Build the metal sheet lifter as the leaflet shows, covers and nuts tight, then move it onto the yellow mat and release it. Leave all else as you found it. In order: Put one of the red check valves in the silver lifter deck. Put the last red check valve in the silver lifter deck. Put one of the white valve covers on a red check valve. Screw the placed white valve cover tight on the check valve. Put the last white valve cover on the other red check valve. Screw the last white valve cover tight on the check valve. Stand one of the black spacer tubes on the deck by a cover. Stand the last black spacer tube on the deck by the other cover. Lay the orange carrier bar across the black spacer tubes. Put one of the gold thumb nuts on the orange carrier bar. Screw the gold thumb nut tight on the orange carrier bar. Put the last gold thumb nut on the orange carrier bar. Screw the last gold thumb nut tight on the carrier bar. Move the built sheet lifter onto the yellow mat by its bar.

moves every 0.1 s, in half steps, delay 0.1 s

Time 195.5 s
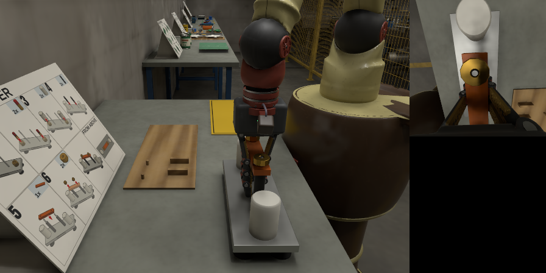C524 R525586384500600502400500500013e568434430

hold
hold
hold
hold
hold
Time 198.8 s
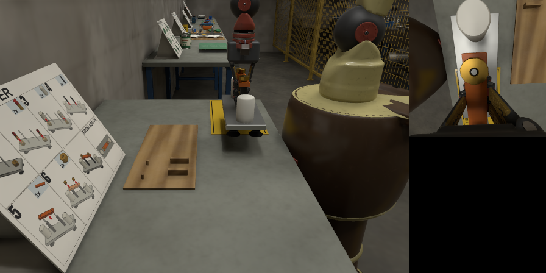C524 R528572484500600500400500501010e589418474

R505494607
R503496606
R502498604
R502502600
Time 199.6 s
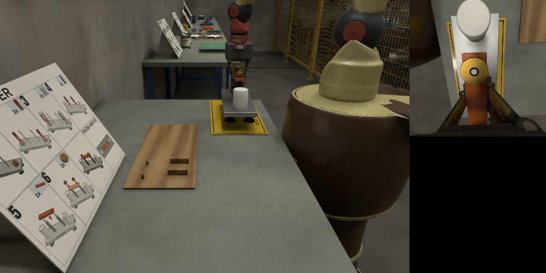C524 R529578525501600500400501502010e579423491

R502512518502500502500
R501510506
R500506502
R500502500
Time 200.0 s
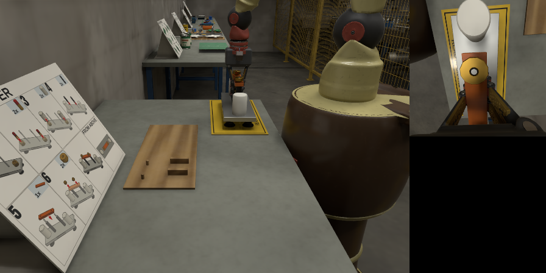C524 R529583528500600501400500502010e575426495

R502502500
hold
R503498497
hold
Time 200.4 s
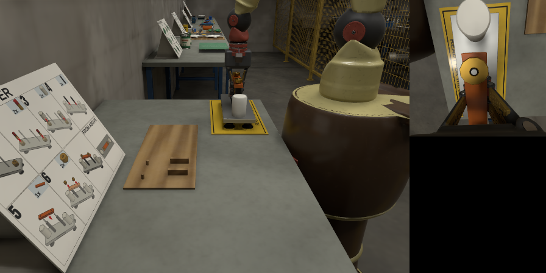C524 R529584529500600501400500502010e573426496

hold
R502484500
hold
hold
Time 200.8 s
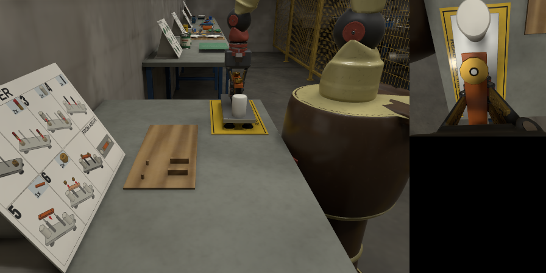C524 R529584529500600501400500502010e574426496

hold
R504484499
hold
hold
hold
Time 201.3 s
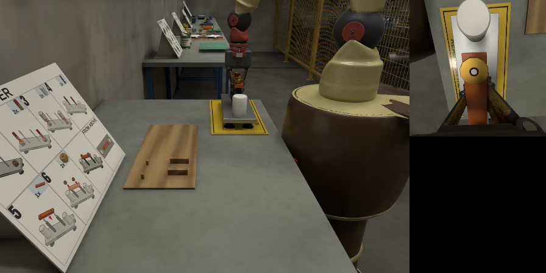C524 R529584529500600501400500502010e574426496

R502496498500500500540
R502496498500500500540
R502496498500500500540
R502496498500500500540
R502498498500500500537
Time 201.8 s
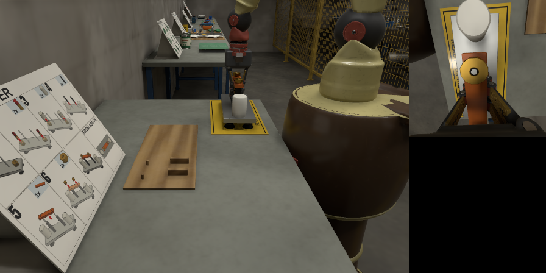C524 R529584529500600501400500502016e574426496

hold
hold
hold
hold
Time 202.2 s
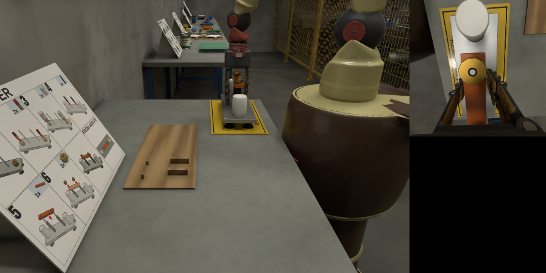C524 R529584528500600501400500502050e574426496

R504496499
R504492499
R502480500
R502460498
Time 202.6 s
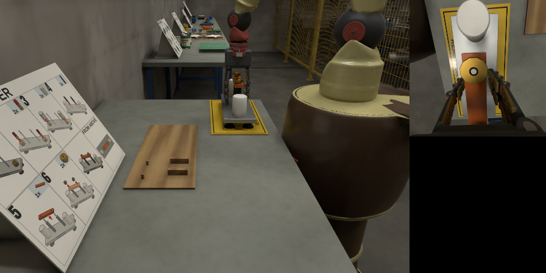C524 R529584528500600501400500502054e574426496

R502426498
R502398500
R502386500
R502386500
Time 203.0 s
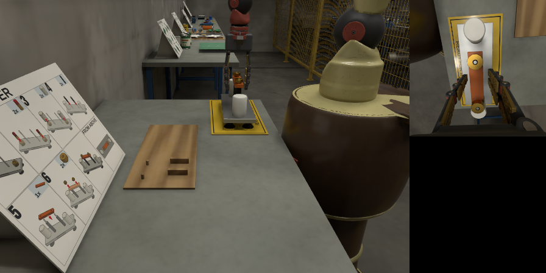C524 R529568528499600501400499502054e583420489

R500388500
R500394500
R502414500
R502440500
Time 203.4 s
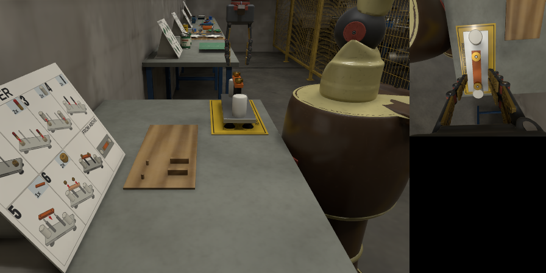C524 R529545528499600501400499502054e596414480

R502468500
hold
hold
hold
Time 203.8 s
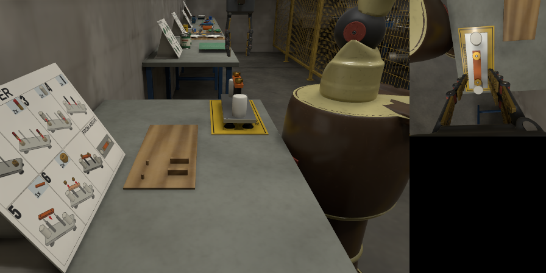C524 R529540528500600501400500502054e600413477

hold
hold
R503498497
hold
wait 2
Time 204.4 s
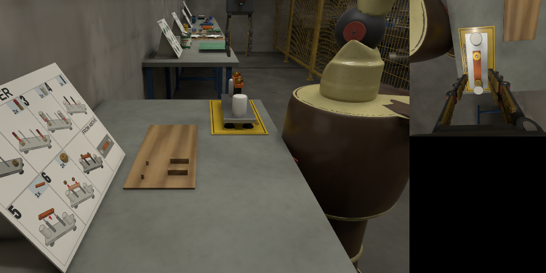C524 R529540528500600501400500502054e599413477

hold
hold
hold
hold
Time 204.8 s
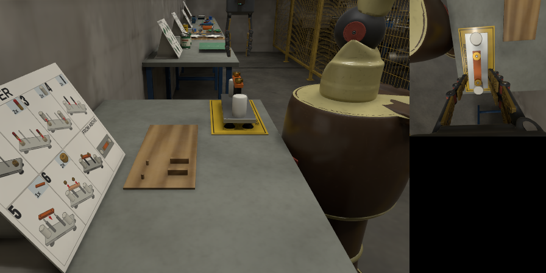C524 R529540528500600501400500502054e599413477

hold
hold
hold
hold
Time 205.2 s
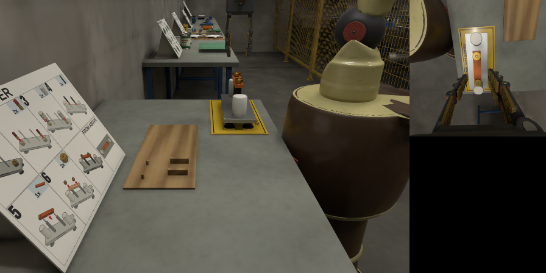C524 R529540528500600501400500502054e599413477

done
